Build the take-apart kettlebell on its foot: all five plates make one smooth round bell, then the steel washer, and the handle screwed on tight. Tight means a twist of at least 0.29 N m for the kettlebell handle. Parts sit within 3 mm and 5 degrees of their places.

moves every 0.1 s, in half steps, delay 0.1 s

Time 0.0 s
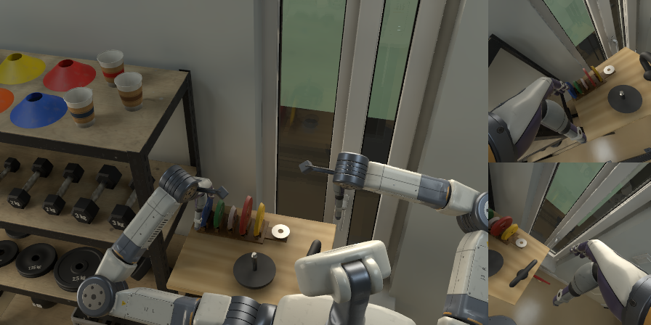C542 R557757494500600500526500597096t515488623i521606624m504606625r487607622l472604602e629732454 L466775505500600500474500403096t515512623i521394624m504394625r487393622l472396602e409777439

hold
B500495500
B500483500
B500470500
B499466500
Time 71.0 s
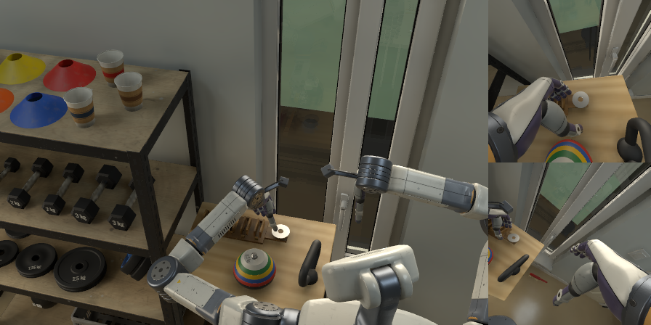C542 R569757491500600500526500597096t515488623i521606624m504606625r487607622l472604602e641732450 L517823539532593483502482402070t515496624i521411625m504411625r488410622l473410609e446800467

L527518524517534515500
L523520521517532515500
L522520518517532515500
L519520515517534515500
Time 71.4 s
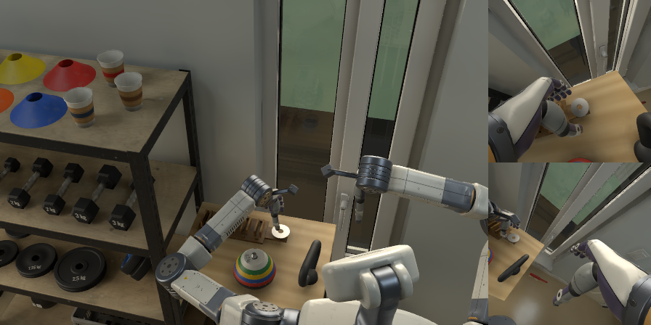C542 R569757491500600500526500597096t515488623i521606624m504606625r487607622l472604602e641732450 L522827544518598488480492402070t515496624i521411625m504411625r488410622l473410609e450802470

L517524513517534515500
L514526510517534515500
L511528507517534515500
L507524504515528512500
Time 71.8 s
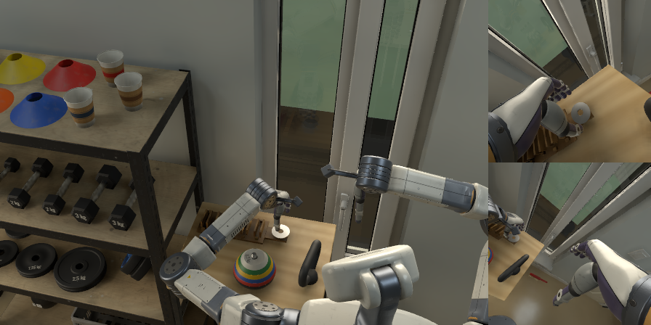C542 R569757491500600500526500597096t515488623i521606624m504606625r487607622l472604602e641732450 L524832546506600496458499409070t515496624i521411625m504411625r488410622l473410609e452803471

L504520501512522509500
L502512499507512506500
L500504500501506502500
hold
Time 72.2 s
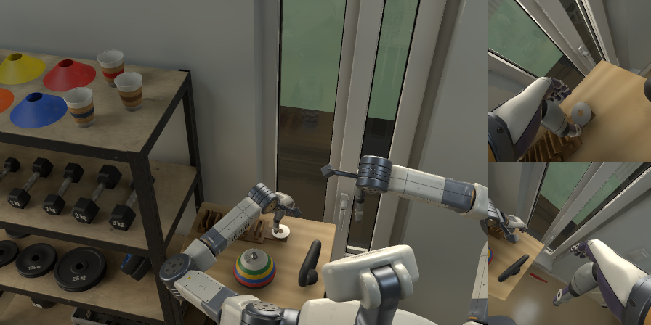C542 R569757491500600500526500597096t515488623i521606624m504606625r487607622l472604602e641732450 L524835546500600502449502414070t515496624i521411625m504411625r488410622l473410609e451804471

hold
hold
L501518498
L501536498
L501546498
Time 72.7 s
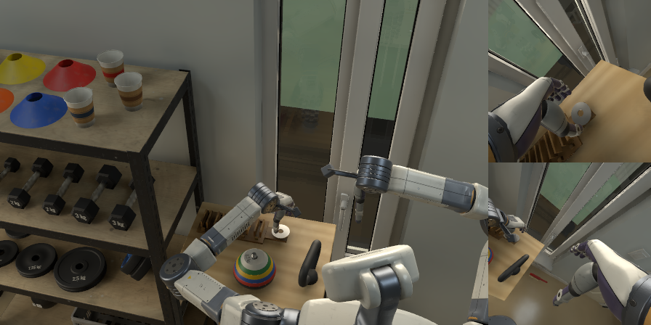C542 R569757491500600500526500597096t515488623i521606624m504606625r487607622l472604602e641732450 L524837546501600501448501414070t515496624i521411625m504411625r488410622l473410609e451805470

L500538500e495506495
L498534499
L498530499
L500524500
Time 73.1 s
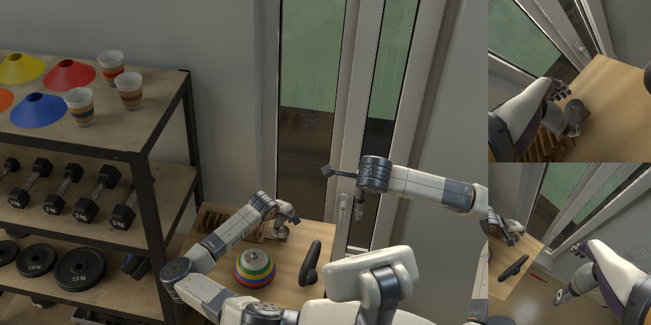C542 R569757491500600500526500597096t515488623i521606624m504606625r487607622l472604602e641732450 L524844546501600501448501414070t515496624i521411625m504411625r488410622l473410609e451806469

L500516500
L500508500
hold
hold
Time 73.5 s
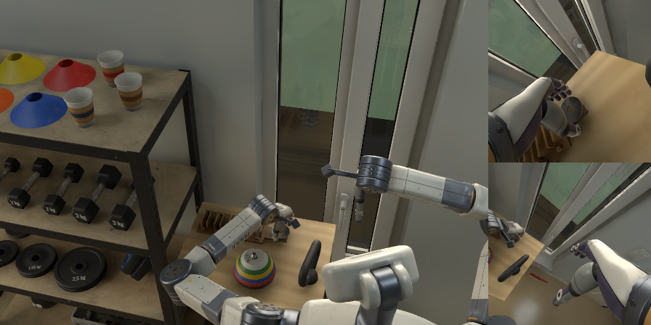C542 R569757491500600500526500597096t515488623i521606624m504606625r487607622l472604602e641732450 L524847546501600501448501414070t515496624i521411625m504411625r488410622l473410609e451807469

Lt500494500i500506500m500505500r500505500l500504500
Ll500504500
Li500506500m500505500r500505500
Lt500495500i500505500m500505500r500505500l499499499
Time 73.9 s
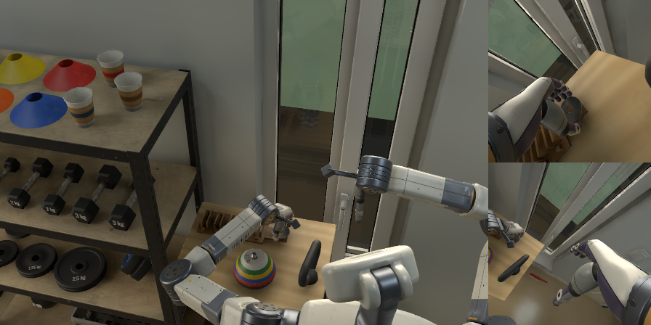C542 R569757491500600500526500597096t515488623i521606624m504606625r487607622l472604602e641732450 L524847546501600501448501414059t515491624i521417625m504416625r488415622l474417611e451807469

Lt500495500i500505500m500505500r500505500l499497498
Li500505500m500505500r500505500l499497498
Lt501500500i500501500m499500500r500506500l499492498
Lt500495500i500501500m500501500
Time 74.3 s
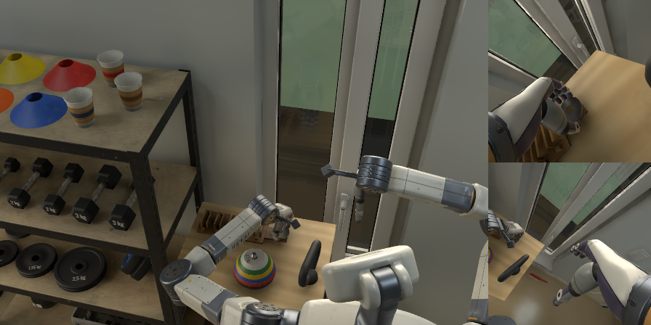C542 R569757491500600500526500597096t515488623i521606624m504606625r487607622l472604602e641732450 L524847546501600501448501414055t515489624i521420625m504419625r488421622l473416611e451807469

hold
Li500502500r500502500
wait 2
L500494500
L500486500
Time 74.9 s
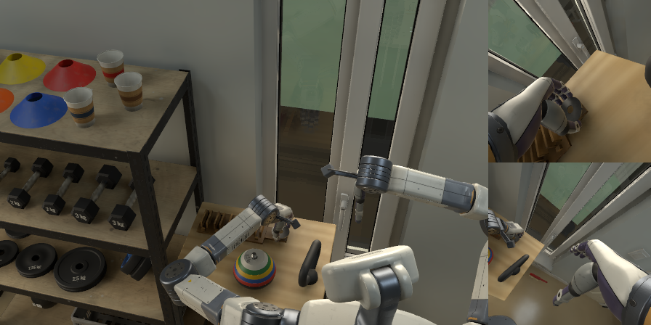C542 R569757491500600500526500597096t515488623i521606624m504606625r487607622l472604602e641732450 L524847546501600501448501414054t515488624i521420625m504418626r488424622l473410609e451807469

L500478500
L500474500
L500470500
L500470500
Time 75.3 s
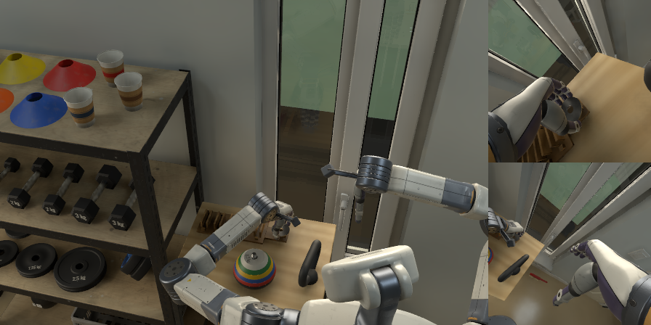C542 R569757491500600500526500597096t515488623i521606624m504606625r487607622l472604602e641732450 L524843546501600501448501414054t515488625i521420625m504418626r488424622l473410609e451806469

L500480500
hold
hold
hold
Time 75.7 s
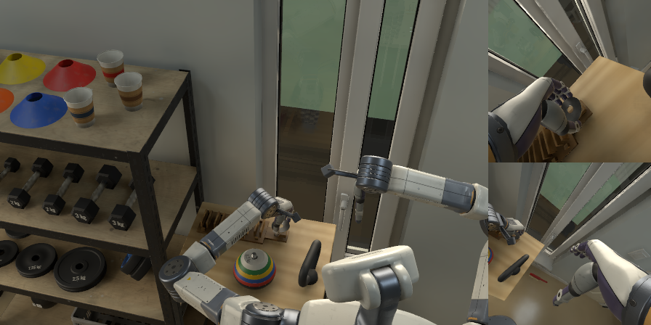C542 R569757491500600500526500597096t515488623i521606624m504606625r487607622l472604602e641732450 L524840546501600501448501414054t515488624i521420625m504418626r488424622l473410609e451805470

L493474488502504501500
L485450471502510501500
L471434448503512503500
L461438429501514502500
L455444421501512502500
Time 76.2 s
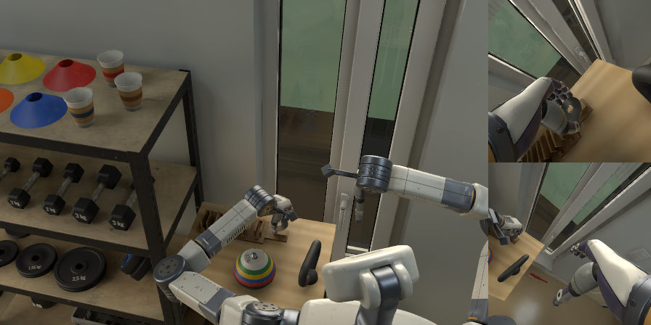C542 R569757491500600500526500597096t515488623i521606624m504606625r487607622l472604602e641732450 L520831539500600503443502418054t515488625i521420625m504418626r488424622l473410609e443799465

L452448416499512502500
L453454413499512502500
L452458410500512500500
L449466407502512501500
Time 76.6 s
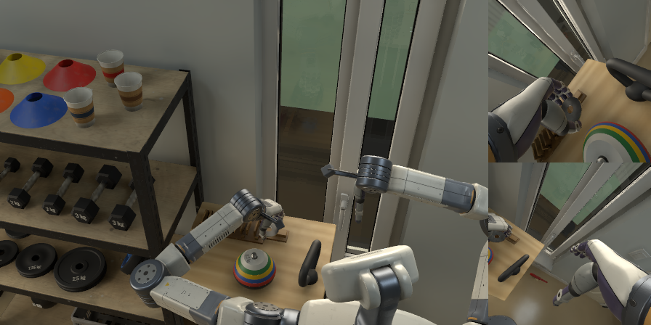C542 R569757491500600500526500597096t515488623i521606624m504606625r487607622l472604602e641732450 L511821523499600504437502423054t515488625i521420625m504418626r488424622l473410609e430788452

L450478410501514502500
L461498429501514502500
L474514451499512502500
L485516477500508500500
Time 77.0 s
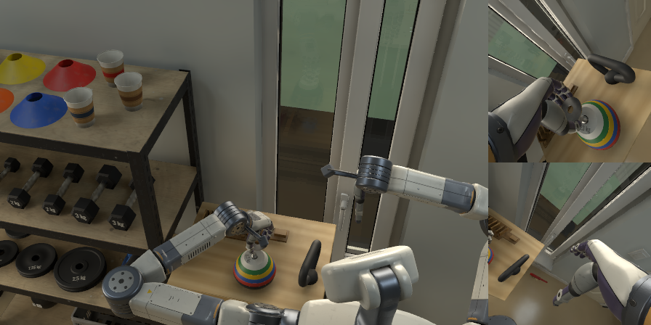C542 R569757491500600500526500597096t515488623i521606624m504606625r487607622l472604602e641732450 L503818507498600507430503429054t515488625i521420625m504418626r488424622l473410609e421770436

L494508492
hold
hold
hold
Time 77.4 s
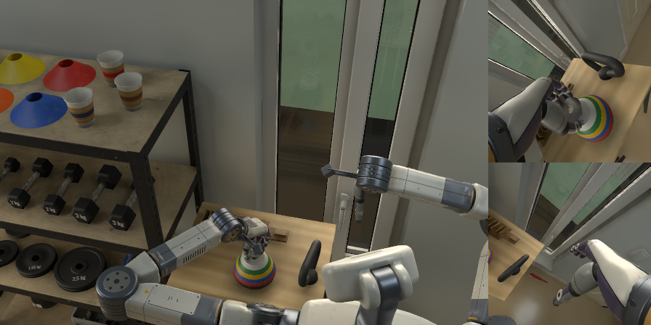C542 R569757491500600500526500597096t515488623i521606624m504606625r487607622l472604602e641732450 L502819505498600507428503430054t515488625i521420625m504418626r488424622l473410609e421768434

L499510498
L499520498
L499526498
L500522500
L500520500
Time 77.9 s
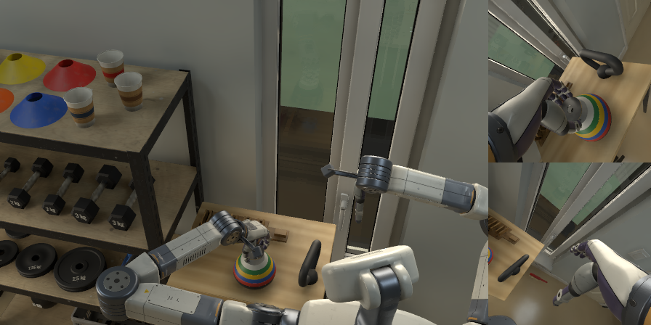C542 R569757491500600500526500597096t515488623i521606624m504606625r487607622l472604602e641732450 L501823505498600506428503430054t515488625i521420625m504418626r488424622l473410609e421768434

L500518500
L501518498
L500514500t500497500
L500508500t500499500i500501500m500501500
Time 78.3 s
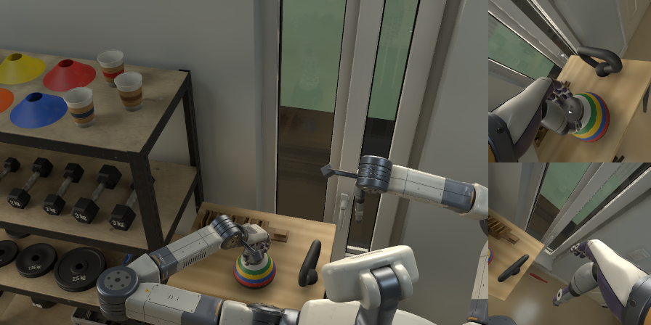C542 R569757491500600500526500597096t515488623i521606624m504606625r487607622l472604602e641732450 L501827505498600506428503430054t515488625i521420625m504418626r488424622l473410609e421769434

Lt500501500i500499500m500499500r500499500l500499500
Lt500503500i500496500m500496500r500496500l500497499
Lt500505500i500494500m500494500r500494500l500495498
Lt500507500i500491500m500494500r500487500
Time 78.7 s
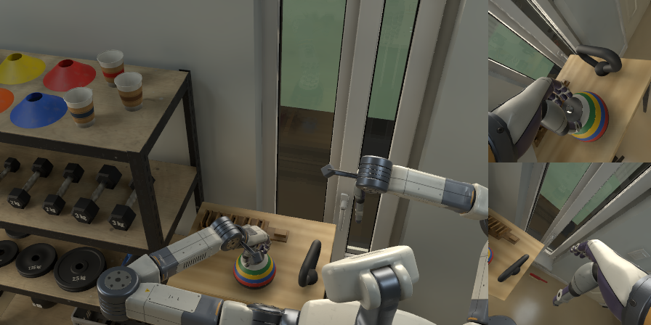C542 R569757491500600500526500597096t515488623i521606624m504606625r487607622l472604602e641732450 L501827505498600507428503430059t515490625i521418625m504416626r488422622l473409608e421769434

Lt500505500i500494500l500499500
Lt500502500l500502501
hold
L500498500
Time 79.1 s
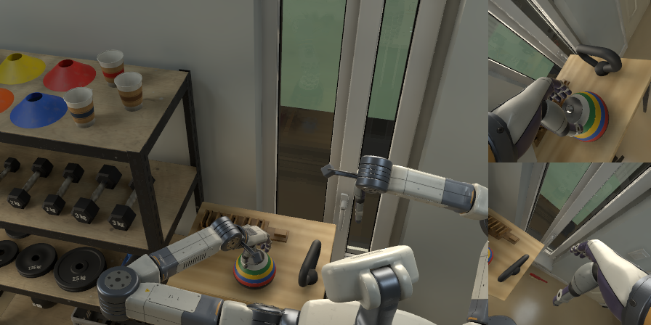C542 R569757491500600500526500597096t515488623i521606624m504606625r487607622l472604602e641732450 L501827505498600507428503430070t515496625i521411625m504411626r488411622l473408608e421769434

L500492500
L500482500
L500474500
L500464500
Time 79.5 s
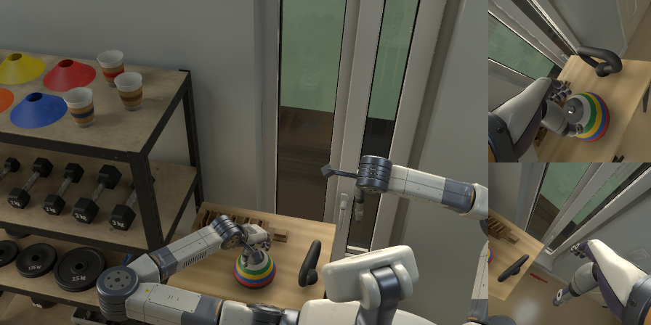C542 R569757491500600500526500597096t515488623i521606624m504606625r487607622l472604602e641732450 L501824505498600507428503430070t515496625i521411625m504411626r488411622l473408608e421768434

L500458500
L500468500
hold
hold
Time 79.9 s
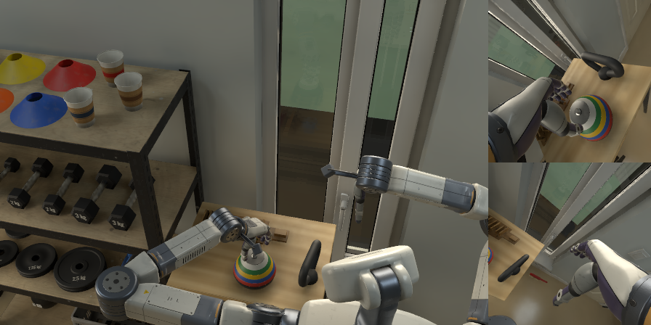C542 R569757491500600500526500597096t515488623i521606624m504606625r487607622l472604602e641732450 L501818505498600507428503430070t515496625i521411625m504411626r488411622l473408608e421767433

hold
L502496501498510499500t500490500i500510500m500510500r500510500l500510501
L506492500498518499500t501489500i499506500m500503499r500506500l500506501
L515488500498528499500t500497500i500503500m500504500r500503500
L523488500498534501500t500497500i500504500m500504500r500503500l500503500
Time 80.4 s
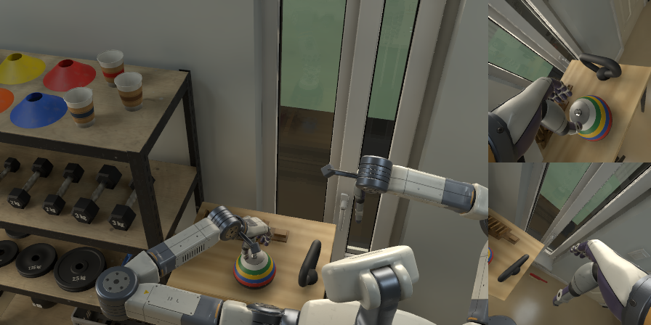C542 R569757491500600500526500597096t515488623i521606624m504606625r487607622l472604602e641732450 L502817505499600506423503436055t515487625i521417625m504416625r488417622l473416610e421769435

L534488499498538501500t500488499i500508500m500505500r500504500
L544488499498538501500t502470494i499517498m500509498r500504500l500503500
L552490500498538501500t500495499i500504499m500503499e529558562
L558492499498538499500t500509501i500496500m500500501e538560566
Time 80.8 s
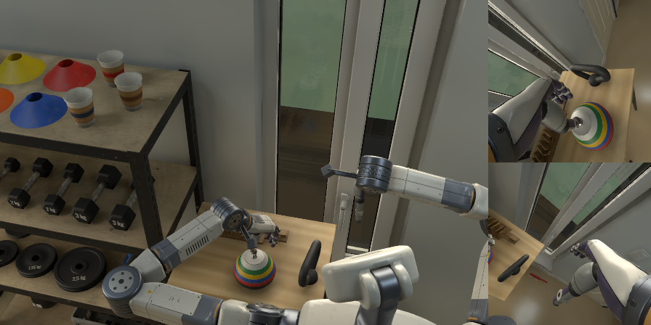C542 R569757491500600500526500597096t515488623i521606624m504606625r487607622l472604602e641732450 L509815505499600505409501458029t516470622i521429625m504423624r488420622l473419610e425780445

L563494498498538499500m500497501e544558568
L565496497498538501500e553556572
L567498498498538501500
L567500498498538501500
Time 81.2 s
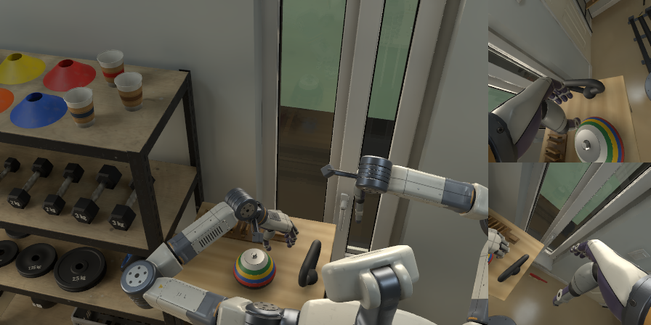C542 R569757491500600500526500597096t515488623i521606624m504606625r487607622l472604602e641732450 L521814504500600503401500483048t515484625i521422625m504421625r488421622l473419610e435791459

L565504497498538499500
L561504498498538499500
L554508498498538501500
L551510497498538501500
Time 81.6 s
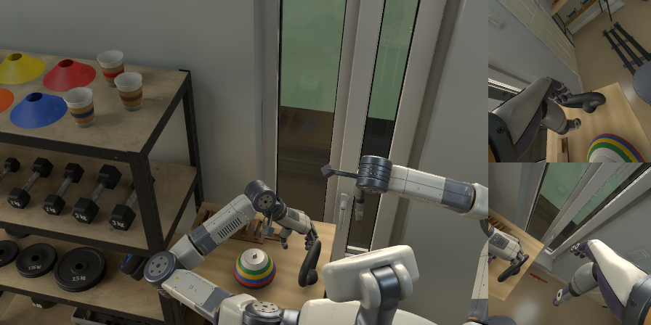C542 R569757491500600500526500597096t515488623i521606624m504606625r487607622l472604602e641732450 L534814504500600502400500509048t515485625i521422625m504421625r488421622l473419610e447797470

L540514498498538501500
L532516498498538499500
L519516499500532500500
L511514499500526500500
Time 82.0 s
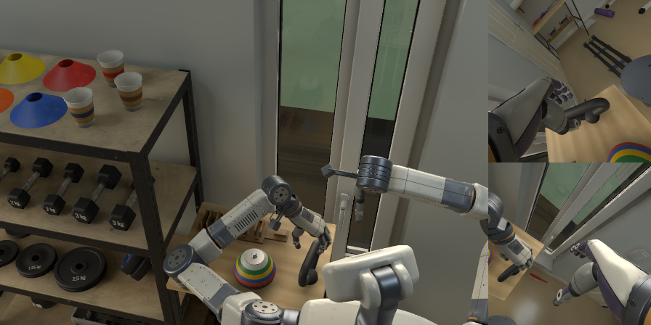C542 R569757491500600500526500597096t515488623i521606624m504606625r487607622l472604602e641732450 L542817503500600500406500535048t515485625i521422625m504421625r488421622l473419610e457800477

hold
hold
L500500500500500500500
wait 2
L500516500t500495500i500505500m500505500r500505500l500503500
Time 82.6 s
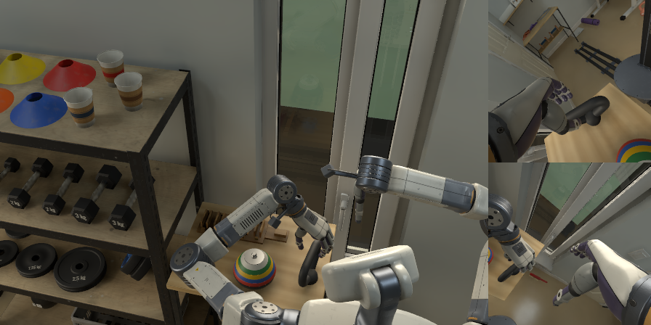C542 R569757491500600500526500597096t515488623i521606624m504606625r487607622l472604602e641732450 L542819503500600500410500543048t515485625i521422625m504421625r488421622l473419610e458801477

L500530500
L498538499m500505500r500505500l500503500
L498536501t500496499i500501500m500501500r500503500l500504500
L500534500t500489498i500505500m500502500
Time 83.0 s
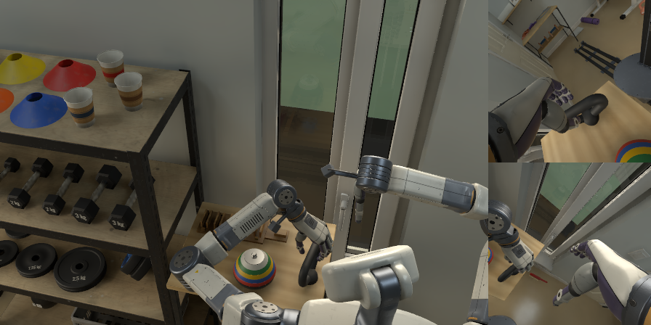C542 R569757491500600500526500597096t515488623i521606624m504606625r487607622l472604602e641732450 L542825503500600500409500542038t515479624i521426625m504426625r488426622l473422610e457803476

L500530500t500497499i500502500m500501500
L500520500t500492498i500505499m500503499
Lt499506501i500498500m500501500
hold
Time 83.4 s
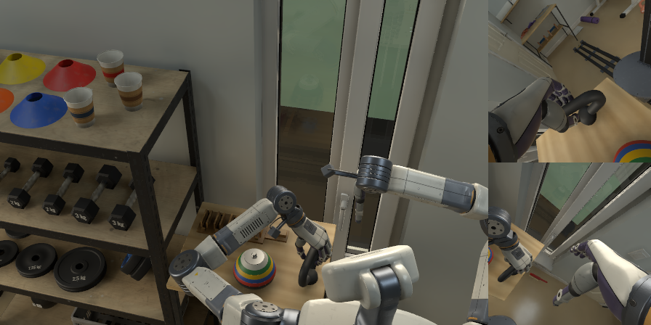C542 R569757491500600500526500597096t515488623i521606624m504606625r487607622l472604602e641732450 L542829503500600500409500542029t515473623i521430625m504428625r488427622l473425610e457805475

Lt500501502i500503501m500504501r500505500l500504500
Li500504500
Lt500495500i500505500m500505500r500505500l500504500
Lt500494500i500506500m500506500r500505500l500504500
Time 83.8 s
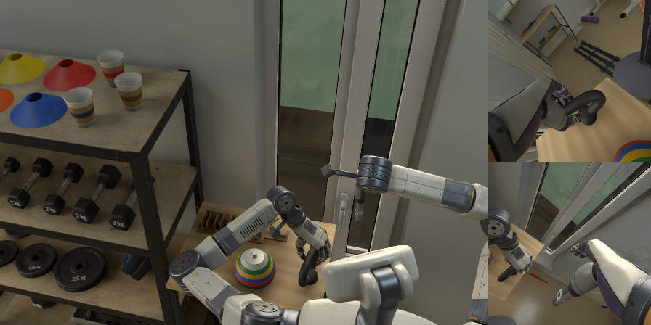C542 R569757491500600500526500597096t515488623i521606624m504606625r487607622l472604602e641732450 L542829503500600500409500542028t515475625i521432625m504431626r488431622l473428610e457805475

Lt500494500m500505500r500505500l500505500
Lt500495500i500505500m500505500r500505500l500505500
Lt500500499i500506500m500506500r500506500l500506500
Li500506500m500505500r500506500l500506500
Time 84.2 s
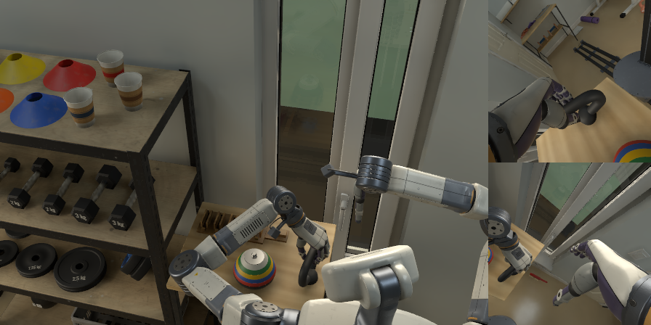C542 R569757491500600500526500597096t515488623i521606624m504606625r487607622l472604602e641732450 L542829503500600500409500542018t515471625i521438626m504438626r487437622l472434610e457805475

Lt500497499i500501499m500501499r500501499l500508500
Lt502478494i500508497m500503498r500503499
L498498501t504462484i499515493m500507496r500505498
L498490499t506453475i499522490m500511495r501506498l501505499
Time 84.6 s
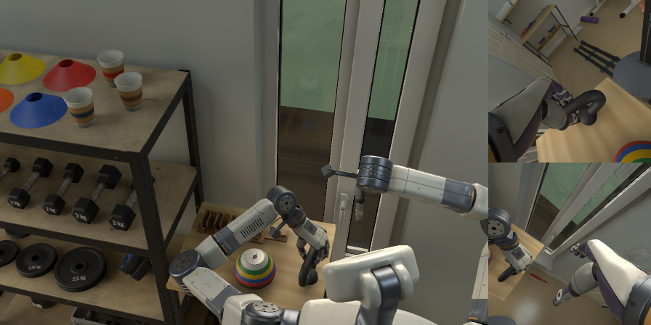C542 R569757491500600500526500597096t515488623i521606624m504606625r487607622l472604602e641732450 L542829503500600500410500543014t516469624i521440625m504440625r487439622l472440610e457805475

L500482500t505456476i499524489m501512494r501507498l501504499
L502468499i498526488m501513494
L502458499t502459477
L501452498i500527487r501506498
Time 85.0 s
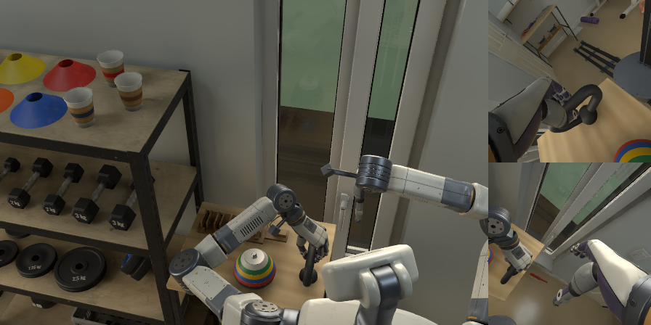C542 R569757491500600500526500597096t515488623i521606624m504606625r487607622l472604602e641732450 L542827503500600500409500542011t519466624i521438626m504440625r488441622l472443609e457804475

L501444498
L500456500
L501476498
hold
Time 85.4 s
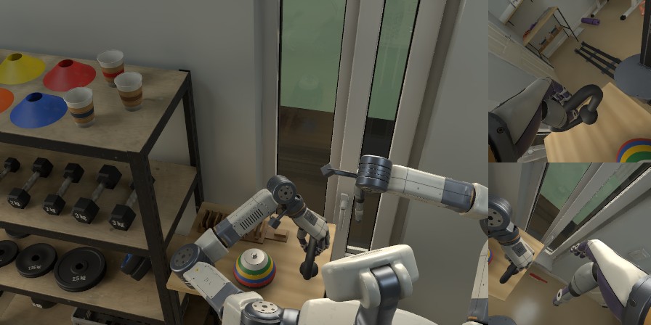C542 R569757491500600500526500597096t515488623i521606624m504606625r487607622l472604602e641732450 L542819503500600500409500542011t518466624i521439625m504440625r488441622l472443609e458801477

Lt500459477l502501499
hold
L494480498500498500500
L482458499501492498500
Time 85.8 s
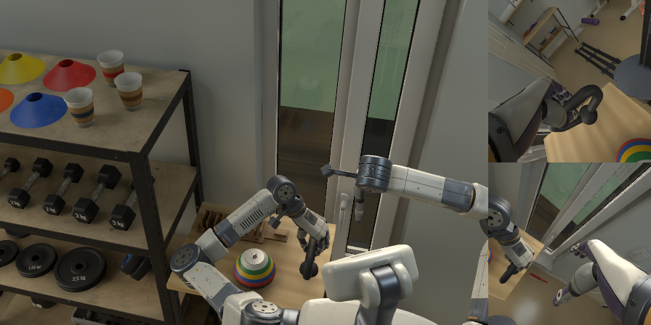C542 R569757491500600500526500597096t515488623i521606624m504606625r487607622l472604602e641732450 L542819503500600500409500542012t518466624i521439625m504440625r488441622l473443609e458801477

L460440502501486498500e464468488
L437434502502484499500e450462478
L421436501502484499500t499460477l500501500e441462467
L415440502501486498500e440464461
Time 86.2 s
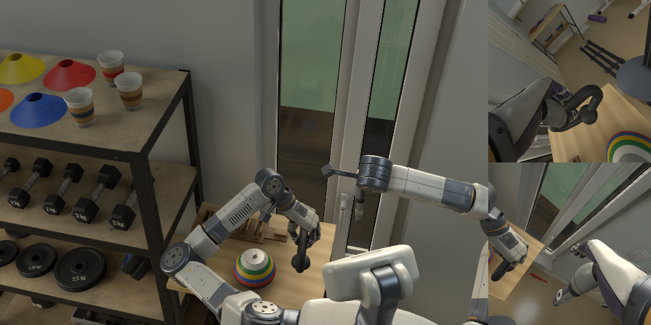C542 R569757491500600500526500597096t515488623i521606624m504606625r487607622l472604602e641732450 L531808504501600501406501533012t518466624i521439625m504440625r488441622l473443609e449795473

L410446502500486500500
L410450504500488500500
L408456504500486500500
L406460503501484498500
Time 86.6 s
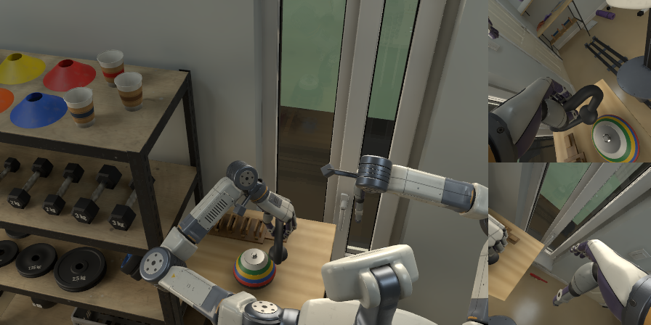C542 R569757491500600500526500597096t515488623i521606624m504606625r487607622l472604602e641732450 L514799505502600501403501524011t517466624i521439625m504440625r488441622l473443609e438789464

L417470502502486499500t498460478r500507497
L440484500
L466494501
L487496501
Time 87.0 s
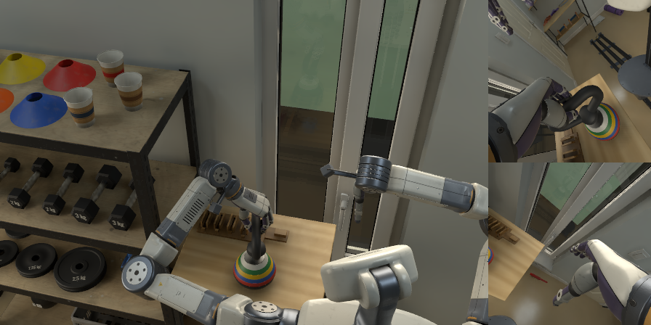C542 R569757491500600500526500597096t515488623i521606624m504606625r487607622l472604602e641732450 L500797505503600502402502518012t517466624i521439625m504440625r487441622l473443609e431784455

hold
L501492498500498500500
hold
hold
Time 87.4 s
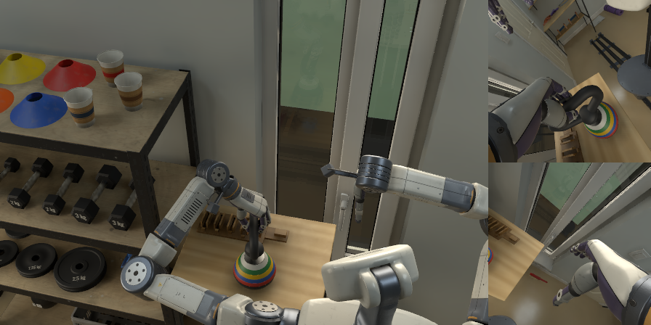C542 R569757491500600500526500597096t515488623i521606624m504606625r487607622l472604602e641732450 L500797506503600502402502518012t517466624i521439625m504440625r487441622l473443609e431784455

hold
hold
L501498496
L501502496502500501500t497460478r502508497
L501504496504500501500
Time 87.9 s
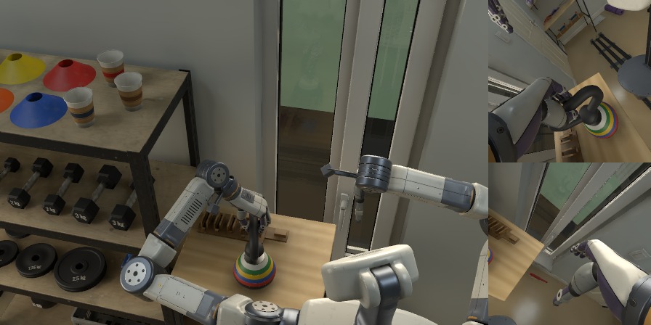C542 R569757491500600500526500597096t515488623i521606624m504606625r487607622l472604602e641732450 L500798506502600502402502518012t517466624i521439625m504440625r487441622l473443609e431784455

L501504496
L501504496
L501504498
L501504498
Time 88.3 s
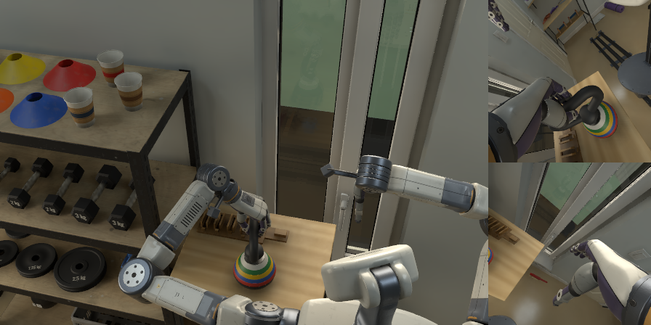C542 R569757491500600500526500597096t515488623i521606624m504606625r487607622l472604602e641732450 L500800505502600504402501518012t516466624i521439625m504440625r488440622l473442609e430784453

L501504498
L501504498
L501502498500502500500
L502500499502506501500
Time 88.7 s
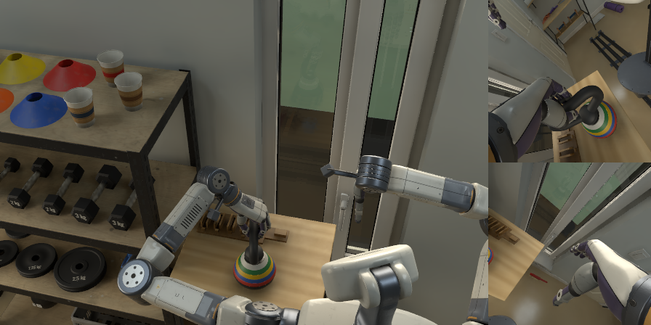C542 R569757491500600500526500597096t515488623i521606624m504606625r487607622l472604602e641732450 L500802505502600504402502518011t516466624i521439625m504440625r488440622l473442609e429784453

L502500499499514502500
L500500500499532502500
L500500500499552502500
L500500500501578504500t497460479i499526488e549522563
